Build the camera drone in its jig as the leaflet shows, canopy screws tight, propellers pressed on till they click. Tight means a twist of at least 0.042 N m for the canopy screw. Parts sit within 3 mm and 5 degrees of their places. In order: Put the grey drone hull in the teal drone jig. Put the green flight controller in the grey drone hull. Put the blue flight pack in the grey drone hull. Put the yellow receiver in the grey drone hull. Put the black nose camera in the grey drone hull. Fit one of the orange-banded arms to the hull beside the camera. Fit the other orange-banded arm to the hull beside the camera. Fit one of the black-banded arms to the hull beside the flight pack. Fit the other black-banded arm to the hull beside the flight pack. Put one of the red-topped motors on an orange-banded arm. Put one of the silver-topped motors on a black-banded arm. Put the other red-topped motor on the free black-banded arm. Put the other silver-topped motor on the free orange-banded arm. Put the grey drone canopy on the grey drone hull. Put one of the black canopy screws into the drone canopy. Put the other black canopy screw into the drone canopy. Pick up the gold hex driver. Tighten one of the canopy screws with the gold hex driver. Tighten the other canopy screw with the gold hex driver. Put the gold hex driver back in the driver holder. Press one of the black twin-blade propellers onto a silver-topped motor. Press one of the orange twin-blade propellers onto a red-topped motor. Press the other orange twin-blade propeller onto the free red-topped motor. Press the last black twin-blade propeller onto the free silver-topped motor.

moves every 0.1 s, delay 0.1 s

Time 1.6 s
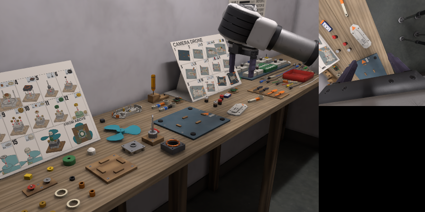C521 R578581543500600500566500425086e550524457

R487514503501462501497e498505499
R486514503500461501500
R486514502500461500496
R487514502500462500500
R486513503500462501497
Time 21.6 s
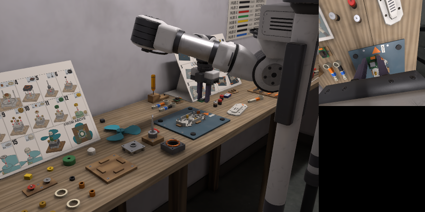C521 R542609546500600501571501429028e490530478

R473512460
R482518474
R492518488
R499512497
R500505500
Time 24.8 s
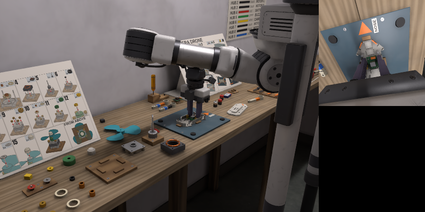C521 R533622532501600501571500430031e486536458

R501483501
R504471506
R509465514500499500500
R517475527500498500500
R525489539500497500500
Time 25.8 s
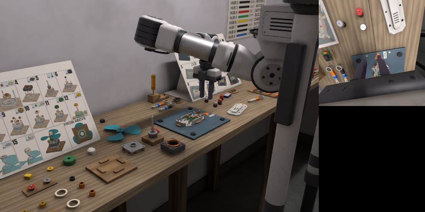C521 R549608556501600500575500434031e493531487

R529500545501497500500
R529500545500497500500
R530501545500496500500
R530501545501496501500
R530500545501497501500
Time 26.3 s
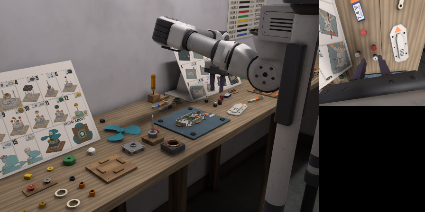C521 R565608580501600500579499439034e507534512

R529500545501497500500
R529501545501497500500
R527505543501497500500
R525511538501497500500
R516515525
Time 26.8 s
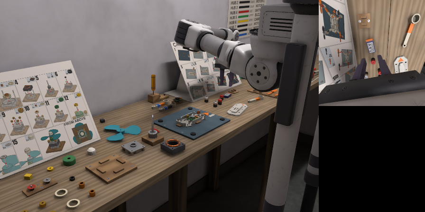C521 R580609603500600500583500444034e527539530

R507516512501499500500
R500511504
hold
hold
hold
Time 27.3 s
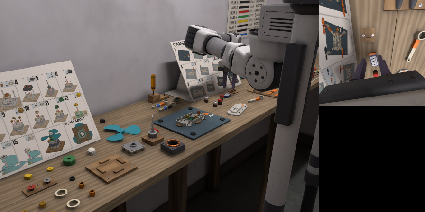C521 R585615609500600501584500445034e534543535

hold
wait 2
R501505499
R502511499
R502516499
R501517500
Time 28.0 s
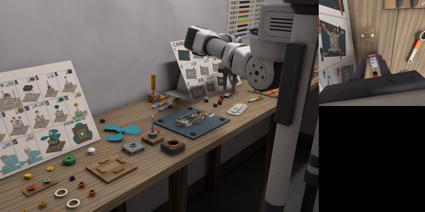C521 R585618609500600501584500445034e534544535

R500515500
R500512500
hold
R500502500
hold
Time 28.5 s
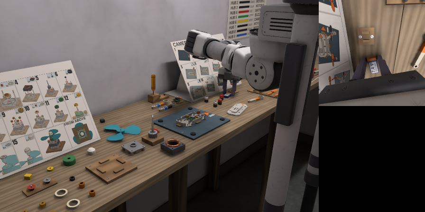C521 R585624609500600501584500445034e534548536

R500500500500500500485
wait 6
R500500500500500500494
hold
hold
R500492500
R500482499
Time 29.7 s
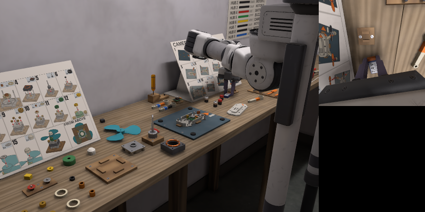C521 R585624609500600501584500445023e534547536

R498467497
R494459491
R484466478500502500500
R475481464499503500500
R469494457499503500500
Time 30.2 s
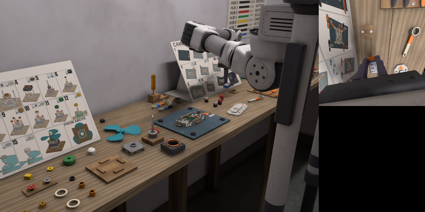C521 R583609605500600501583501445023e529539532

R468499455499503500500
R468500454499503500500
R468500453499503500500
R468501453499503500500
R468501454499503500500
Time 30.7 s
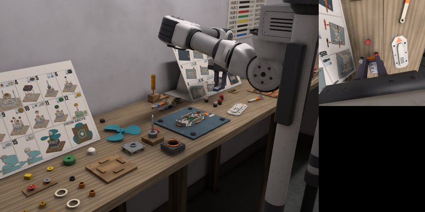C521 R566607582500600501580501440023e508533513

R469500454499503499500
R469500454499504499500
R468501454500503500500
R468501454500503500500
R468500454499503500500
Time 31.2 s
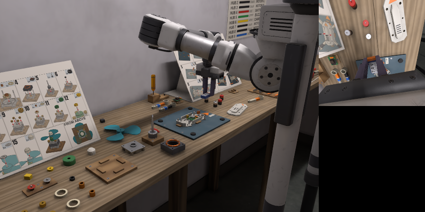C521 R550607558500600501576501436023e494530488

R469500455499503500500
R469500455499503500500
R469501455499503500500
R471508458500503500500e496506443
R475515464500503500500
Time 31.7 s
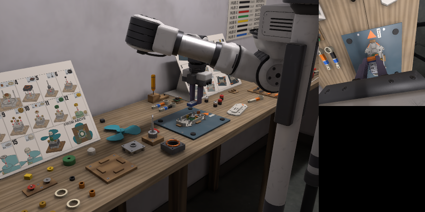C521 R533607535500600501573500431023e488528458

R485519477
R493518490
R499512498
hold
R500500500
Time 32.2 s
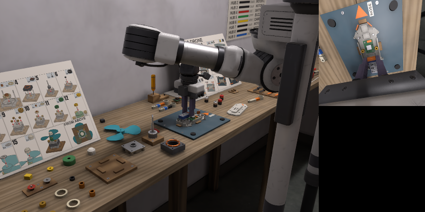C521 R526615524500600501571500430023e487533445

hold
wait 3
R500501501
R501503502500501500500
R501507502
R500509501
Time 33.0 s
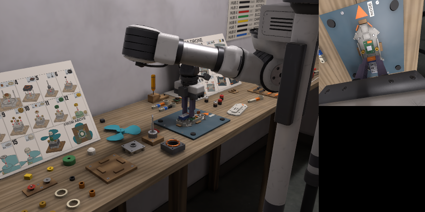C521 R526616525500600501570501429023e487533446

R499508499
R498505498
R499504499
R500503500
R500503500
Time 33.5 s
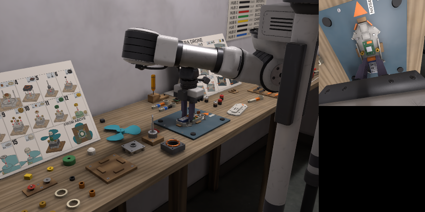C521 R526619525500600501570501429023e486535446

R500503500
hold
R500501500
hold
hold
hold
R500500500
hold
hold
R500501500
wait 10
R499500500
hold
hold
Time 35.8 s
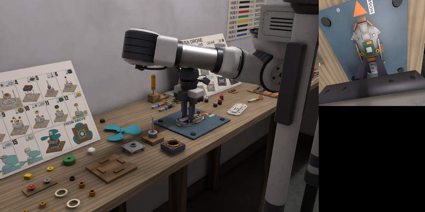C521 R526620525500600501570501429023e486535447

hold
hold
R501501500
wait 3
R500501500
R500503500500500500510
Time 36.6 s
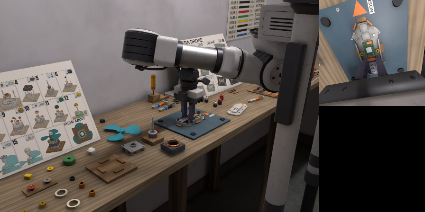C521 R526620525500600501570500429023e486536447

R500502500500500500506
hold
hold
hold
hold
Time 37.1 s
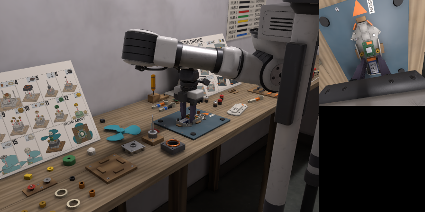C521 R526621525500600501570500429030e486536447

hold
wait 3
R500491500
R498481499500498500500
R489471494500491500500
R478469488500481500500
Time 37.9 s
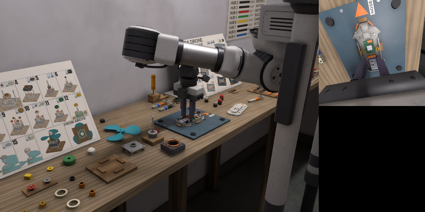C521 R525616524500600501572501431029e487534446

R466480480500470500500
R457494475499463500500
R453502473499459500500
R452503473499459500500
R452502473500459500500
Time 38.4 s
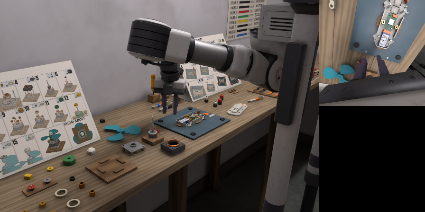C521 R503609512500600500600500490029e493527424

R452502473500459500500
R452502471500459500500
R451502470499461500500
R451501468500464501500
R451501467500467501500
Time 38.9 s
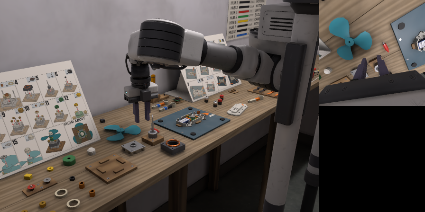C521 R480610498501600500585499553029e498527414

R452500466500470500500e508505484
R453500465500474500500
R454500463499478500500
R455500462499482501500
R456499461500486501500
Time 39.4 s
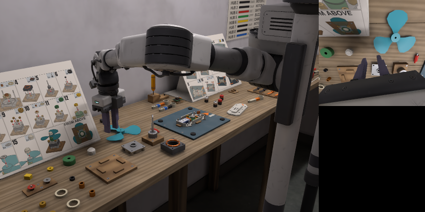C521 R453610478501600500548499588029e503529405

R456499460500489501497
R456498460500491500500
R457498460500492500500
R457498460500493501500
R457499459499493501500
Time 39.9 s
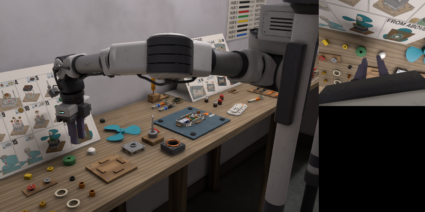C521 R432609459501600501534498594026e503532404

R457499459499493500500
R457499460500493500500
R458502461500493501500
R462506465499493501500
R474513477
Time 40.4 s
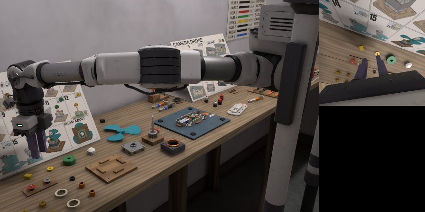C521 R409610436501600501520499598026e495541413

R487517489499498501500
R495512496
hold
hold
R500500501500500500500
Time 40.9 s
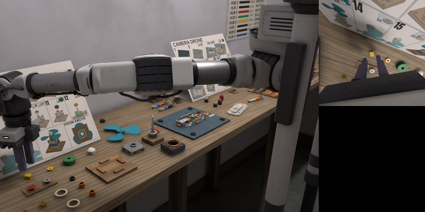C521 R405615433500600500518499598026e494545416

hold
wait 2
R499505500
R498510501
R498514501
R498516501
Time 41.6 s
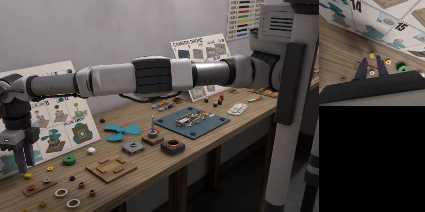C521 R405618434500600501518499598026e493547417

R499514500
R500511501
R500506501
hold
hold
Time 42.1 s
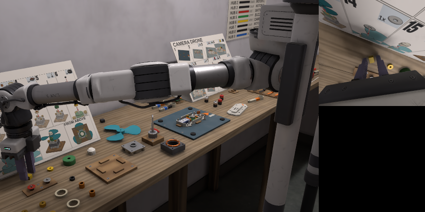C521 R404623434500600501518499598026e492550417

R500500500500500500483
hold
hold
hold
hold
hold
hold
R500500500500500500496
R500500500500500500504
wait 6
R500491500
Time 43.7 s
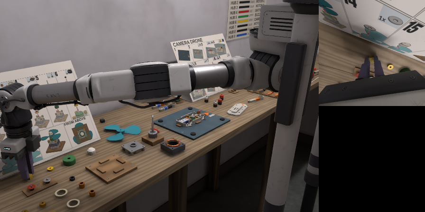C521 R404623434500600501518499598013e492550417

R501481500
R504466503
R509458508500501500500
R522467520500503500500
R535484530500504499500
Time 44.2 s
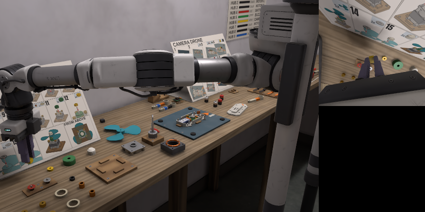C521 R407609436500600500519500598013e494543415

R542496536501504499500
R543499538501504499500
R544501538501505499500
R544501539500505500500
R543501538500504500500
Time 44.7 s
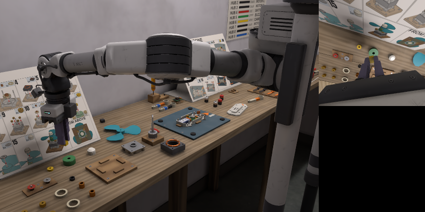C521 R429606455500600501527499596013e502533405

R543501538500504499500
R543501538501505499500
R543501539501505500500
R543500538500505500500
R543500538500505499500
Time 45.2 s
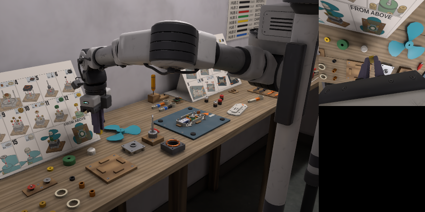C521 R451607474499600501535500594013e505527404

R543500538500505499500
R543500537501505499500e493498512
R544500536501505500500e490511510
R545501535500506500500e488513512
R545501535500506500500
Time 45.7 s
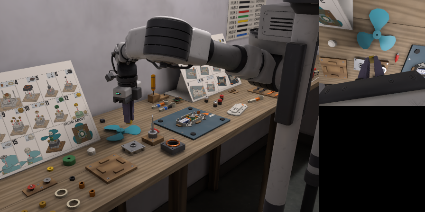C521 R476607495500600501544500590013e501527410

R545500535500506500500
R546499534500507499500
R547499533500507499500
R547500532501507500500
R548500531501508500500
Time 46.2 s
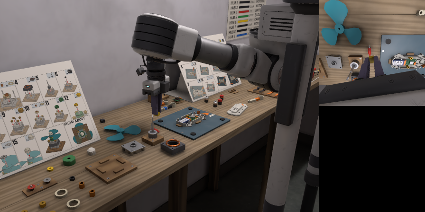C521 R500607513500600501555500584013e494524425

R548499530500508500500
R548499531500508500500
R548500531500508499500
R547501531500508499500
R544506529500507500500
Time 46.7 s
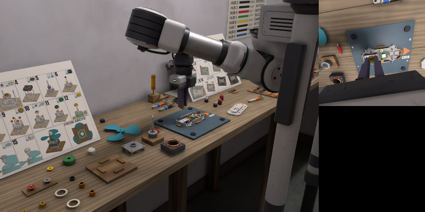C521 R523607527500600500565500576013e490523443

R539513525500506500500
R526518516501504500500
R512518507e497514516
R503512501e498509505
R500505500e499504501
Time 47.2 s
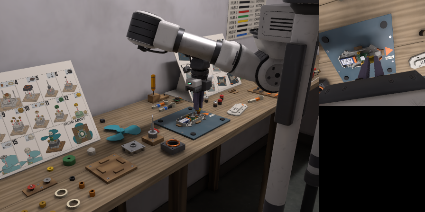C521 R537614536500600501571499571013e489526464

hold
hold
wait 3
R500501500
R500503500
R500506500
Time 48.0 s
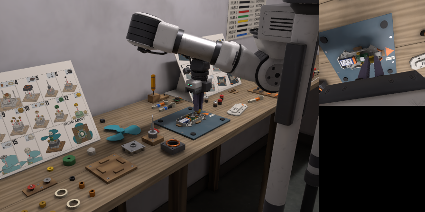C521 R537615536500600501570499571013e488527464

R500509500
R500508500
R500506500
R500503500
R500503500
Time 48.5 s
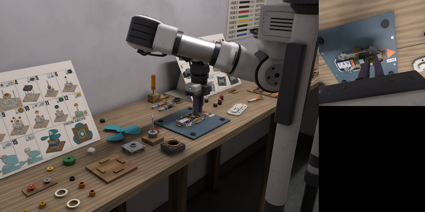C521 R537618536500600501570499571013e488529465

R500503500
R500503500
R500502500
hold
hold
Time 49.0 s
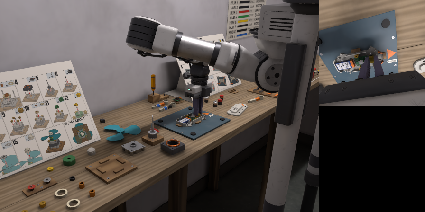C521 R537619536500600501570499571013e488530466

hold
R500501500
R500502500499500500510
R500502500499500500505
hold
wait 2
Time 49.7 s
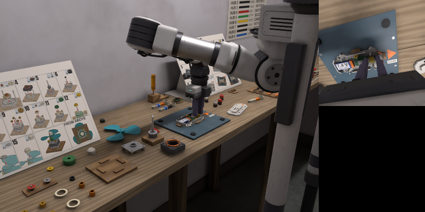C521 R537620536500600500570500571023e488530466

hold
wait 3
R500493500
R498484500500501500500
R490474499501506500500
R479470499500512499503
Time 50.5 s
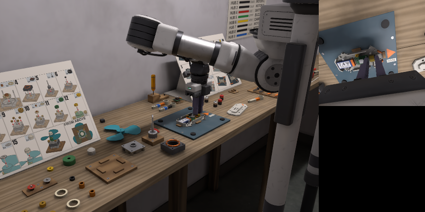C521 R537617536500600500571500571018e488528465

R463479498500519499500
R452492497500525500500
R446500496500528500500
R445500495500529500505
R446500495500529500500
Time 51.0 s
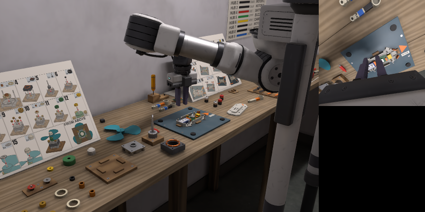C521 R515608535501600501593499537023e488529449

R446500496500529501500
R445501497500529501500
R445501496500529500500
R446500495500529500500
R446500496500529501504
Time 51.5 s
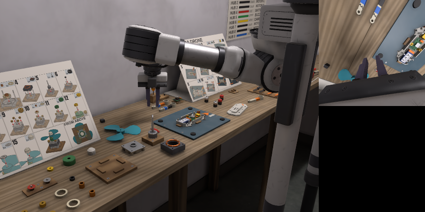C521 R489608533501600501600499491023e487534443

R446500497500529501500
R446500497500529500505
R446500496500529500500
R446501496500529501507
R449505496500527501500
